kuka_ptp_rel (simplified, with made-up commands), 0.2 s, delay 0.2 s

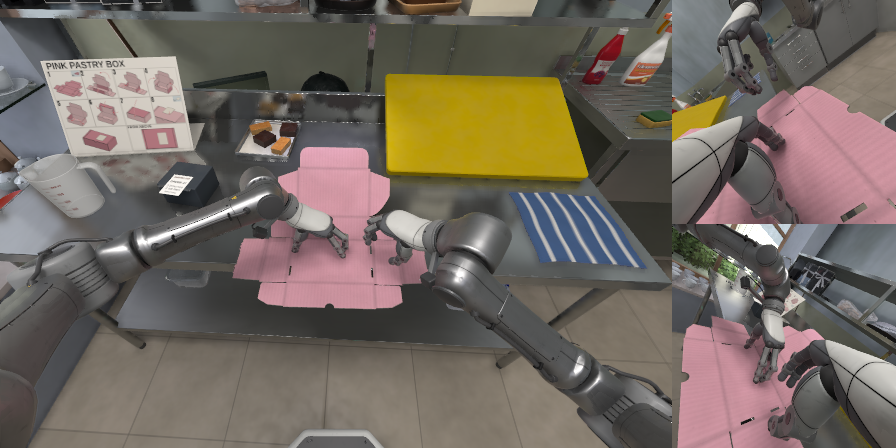R joints 15 35 -35 135 26 -68 19, 516 -101 950, 21 18 -96, 72 64 27, 49, tips 13 18 134, 26 83 135, 6 84 135, -10 44 71. L joints 45 38 -55 103 77 -61 -32, 573 46 866, 1 -3 -100, 2 100 -3, 104, tips 9 10 133, 26 -113 135, 7 -112 135, -11 -43 71. Torso joints 781. Base. Head 0 49. Camera 129 1 1478, 66 0 -75, 0 -100 0

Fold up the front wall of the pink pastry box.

R: PTP_REL {A1 -4.99, A2 -4.40, A3 -2.56, A4 0.68, A5 -11.56, A6 0.63, A7 2.20}
R: GRIP(49.0)
L: PTP_REL {A1 0.03, A2 -0.03, A3 -0.01, A4 -0.06, A5 0.02, A6 0.00, A7 -0.02}
